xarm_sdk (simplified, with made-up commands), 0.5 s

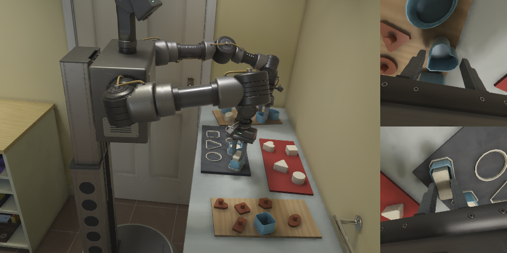R 484 -28 935, -1 0 -100, -88 48 1, 27. L 678 391 912, 0 0 -100, 15 -99 0, 66. Base. Camera 233 -1112 1647, 4 88 -48, 100 -2 5
right.set_servo_cartesian([484.0, -27.6, 934.8, 179.6, 0.0, -118.4])
right.set_gripper_position(208)
left.set_servo_cartesian([678.1, 390.7, 911.9, -179.9, -0.1, 8.9])
left.set_gripper_position(508)
base.move(0.0, 0.0, 0.0)

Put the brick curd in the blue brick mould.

right.set_servo_cartesian([483.8, -27.8, 927.2, 179.7, 0.0, -118.4])
right.set_gripper_position(205)
left.set_servo_cartesian([677.5, 390.4, 905.4, -179.9, -0.2, 8.8])
